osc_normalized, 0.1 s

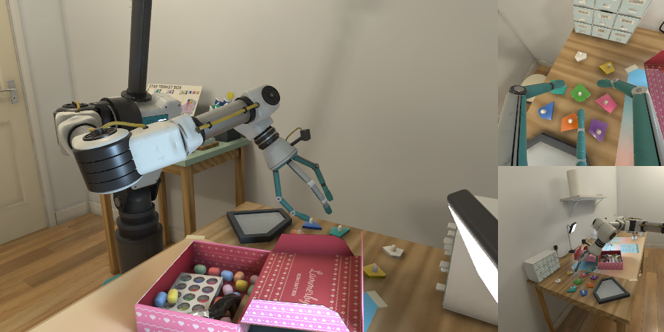R 648 124 104, 56 29 -78, 5 -95 -32, 75, tips 0 -44 199, 38 22 199, -38 22 199. Camera 1061 -609 462, -63 72 -29, 75 66 -1

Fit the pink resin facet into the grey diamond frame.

[0.009, -0.012, 0.000, 0.014, 0.027, 0.034, 0.16, 0.000, 0.015, 0.000, -0.017, -0.005, 0.001, 0.017, -0.005, 0.001]
